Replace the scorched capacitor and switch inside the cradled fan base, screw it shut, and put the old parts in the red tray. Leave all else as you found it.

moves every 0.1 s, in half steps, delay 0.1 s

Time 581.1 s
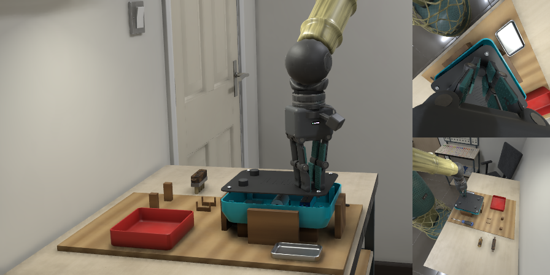C512 R544590570500600500405500469016e603463647

R503508495
R503506501500498500500
hold
R500500500502498499500
R500500500
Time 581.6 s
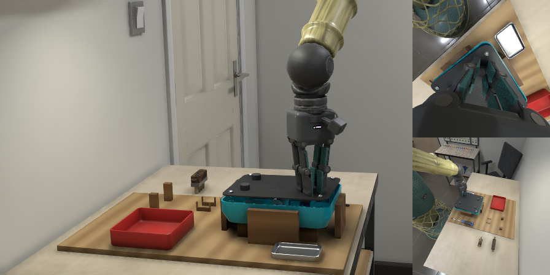C512 R545592569500600500405500469016e603463646

hold
hold
hold
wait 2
R501500497
R501500496501502502500
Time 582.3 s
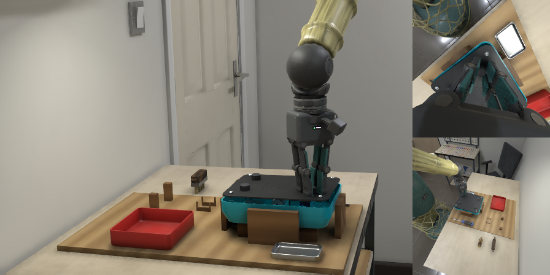C512 R545592569500600500405500469016e602463646

hold
hold
R501500502500498500500
R503500503500494500500e497508516
R503500503e496506514
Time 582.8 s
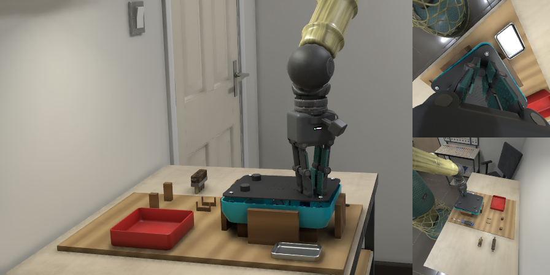C512 R545592569500600500405500468016e602463645

Re499500503
hold
hold
hold
hold
hold
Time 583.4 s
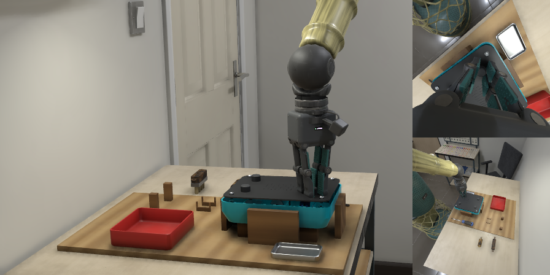C512 R545593569500600500406500467016e602464647

R499500498
R500502500
R502506499
R502508499
R500508500
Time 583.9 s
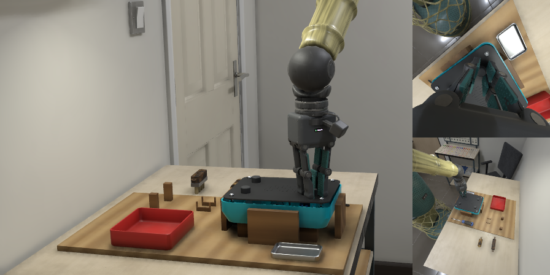C512 R545594569500600500406500467016e601464647

R500508500
R500508500
R499506498
R500516500
hold
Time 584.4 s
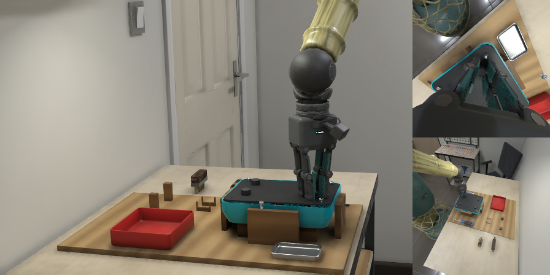C512 R545594569500600500406500467017e601464646

hold
hold
hold
R500500500
hold
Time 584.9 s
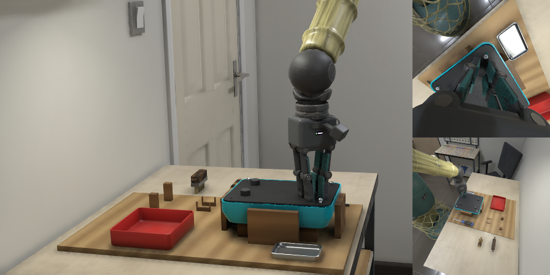C512 R545595569500600501406500467017e601464645

hold
hold
hold
hold
R500500500500500500510
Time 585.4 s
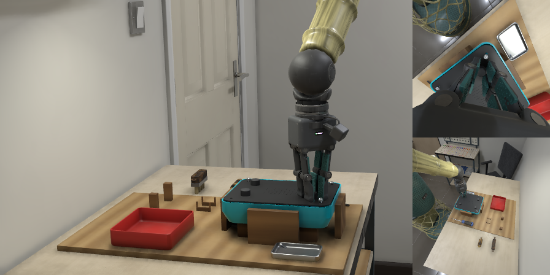C512 R545595569500600501406500467016e601464645

hold
hold
hold
hold
hold
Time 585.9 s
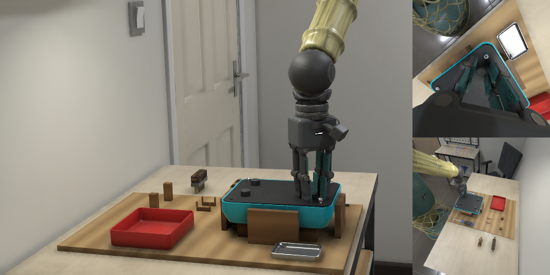C512 R545595569500600501406500467027e601464645

hold
R499484498
R499470498
R500476500
hold
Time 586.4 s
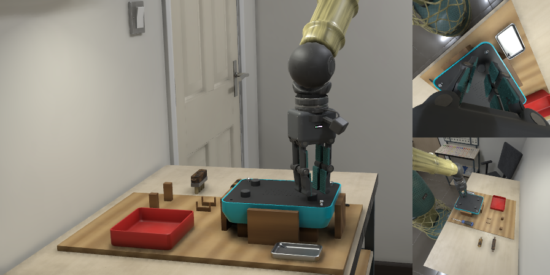C512 R545591569499600500406500467027e603463646

hold
hold
hold
R496498495500460500493e481524531
R491494490500422500500
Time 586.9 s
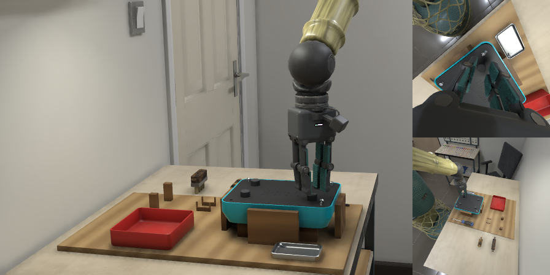C512 R545591569500600501406500467027e603463646

R488494489500408500500e458554558
R493494485500406500500e458554551
R496494482500406500500e462552544
R496494482500406500500e464550537
R499494484498408501500e466550532
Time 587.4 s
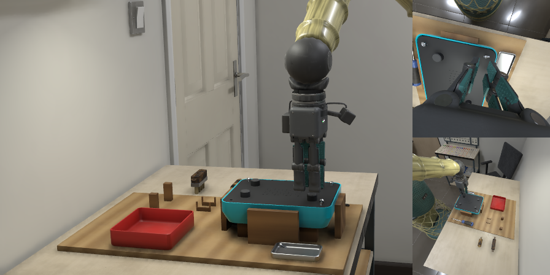C512 R543589566499600500460500408020e593476659

R503494482500408500500e467548527
R505494482500408500500e467548523
R507494481500406500500e471546520
R510494484500408500500e472544517
R514494485500408500500e474544517
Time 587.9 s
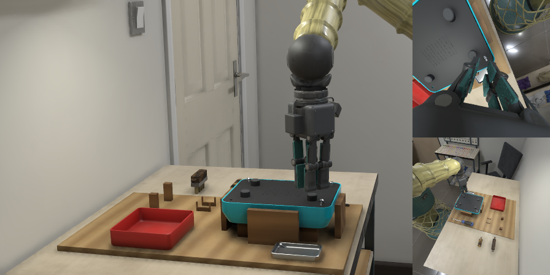C512 R544587561500600500545500411020e584489667

R515494487500406500500e476542516
R515496489500412500500e478540516
R509498495500446500500
hold
hold
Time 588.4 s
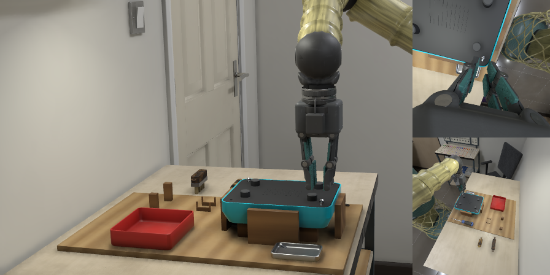C512 R547586558500600500595500467020e578499670

hold
hold
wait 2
R503500503483500506495
R502500508468500510500
R505498515460502513500e535548596
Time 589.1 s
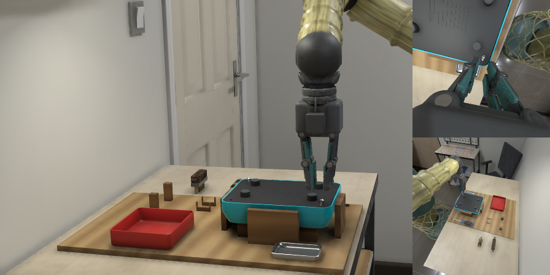C512 R547586558498600496594500467016e579500673

R504500513460502513500e538554597
R505502509461502515500e540558592
R506502511461502515500
R504502513461502515500
R504502513462502512500
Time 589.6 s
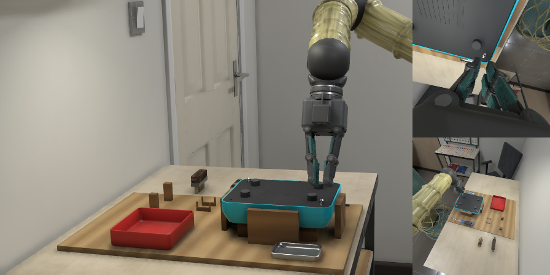C512 R548586561487592464594500466015e589514698

R505502509468502510500e537560564
R502502508477500507500
R501502504489500504500
hold
hold
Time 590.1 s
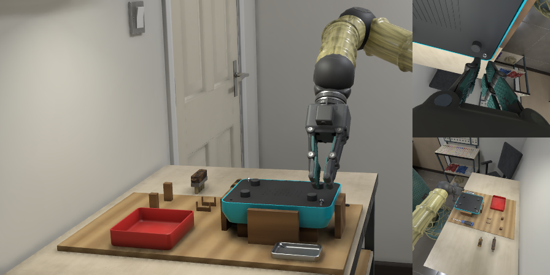C512 R549587564478577440594500465015e598526712

R502502499500500500500
R500500500
R500500500
hold
hold
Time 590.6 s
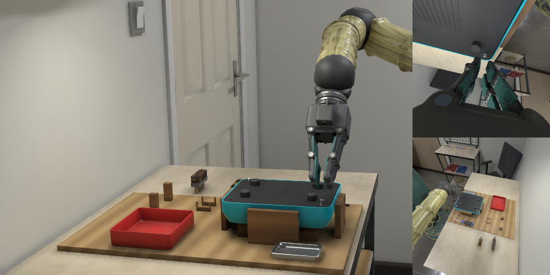C512 R549587564478577440594500465015e598526712

hold
R498512492
R495524485
R494524483
R496516489
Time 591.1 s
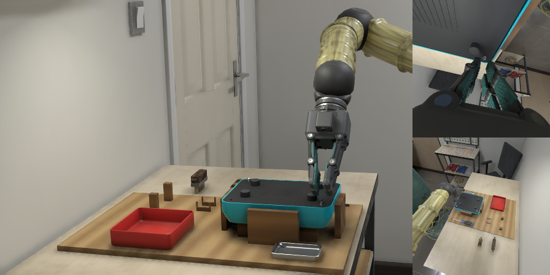C512 R548590562478577440594500465015e596527711

R498508494
hold
hold
hold
R500502500
R500506500
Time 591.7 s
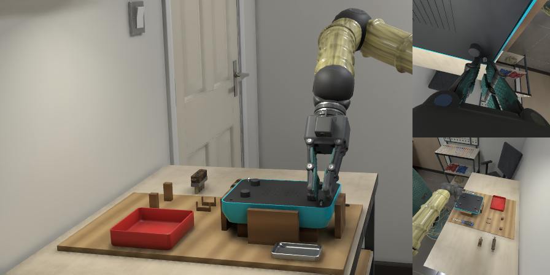C512 R548592561478577440594500465015e594527709

R500510500e497514503
Re499510503
R500500500
hold
hold
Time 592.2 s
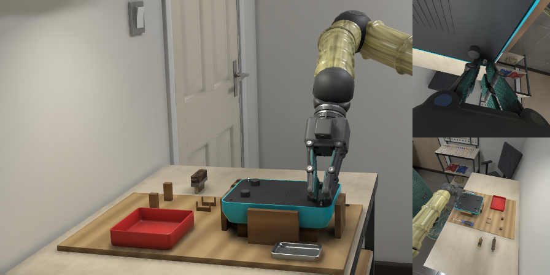C512 R548593561477577440594500465015e594528709

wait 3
R502500499500500500485
hold
R502498499
hold
hold
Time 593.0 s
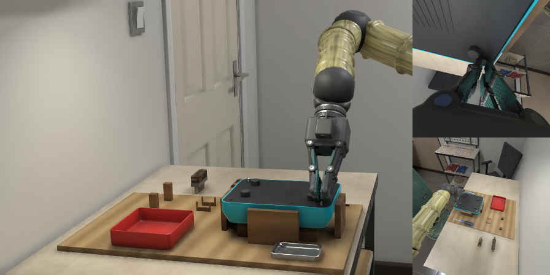C512 R548593561478577440594500465008e594528709

hold
R500498500
R500494500
R499494498504500499500
R499494496510500497500
R498496494521500493500
R498496492534498487500
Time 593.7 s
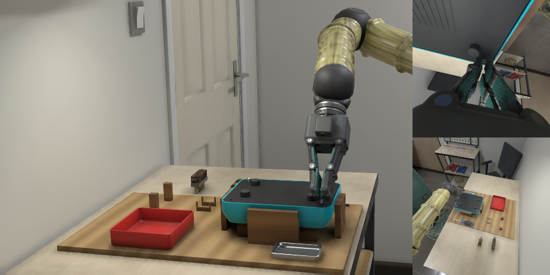C512 R548592561478579442594500465008e593526708

R497498490539498485500
R496500489541498485500e456438415
R497500490541500485500e457444411
R497498490542500487500e460444408
R496498489542498487500e462448403
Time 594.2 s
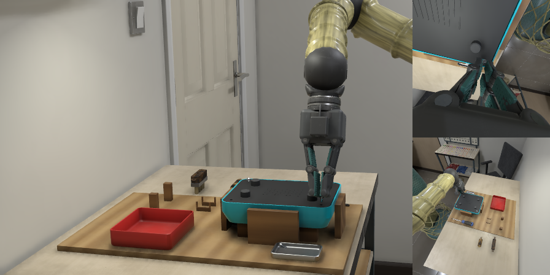C512 R547591559490595472594499466008e583510688

R496498489542498487500e463454398
R496502487541498485500e464462394
R495506485539498485500e465468391
R496508482540498487500e466474389
R497508484538498488500e470482394
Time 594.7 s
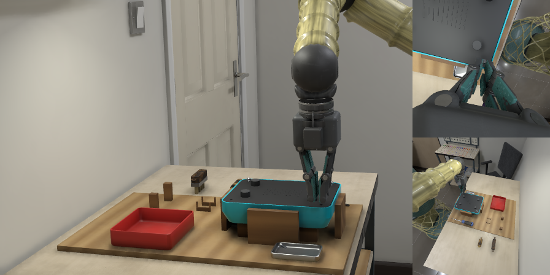C512 R546591556504599509594499467008e574499661

R497506490527500491500e481490428
R499504496
R501502502503500501500
hold
R499500498
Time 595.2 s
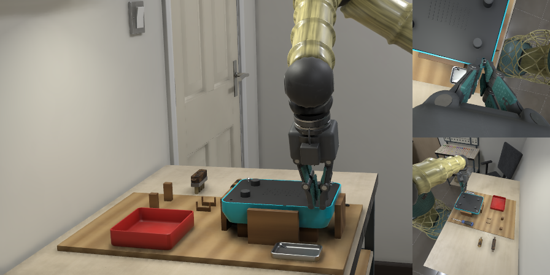C512 R546593554510595529594500467008e569496646

hold
hold
hold
R501504504
R503508510
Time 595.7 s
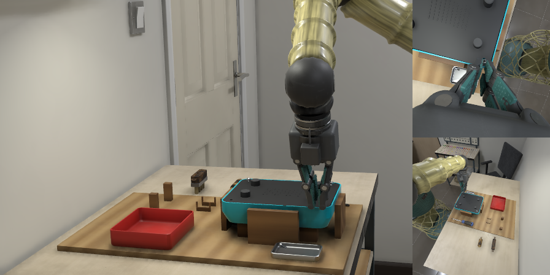C512 R545593554510595529595500467008e569496645

R502510508
R501510504
hold
R502502499
hold
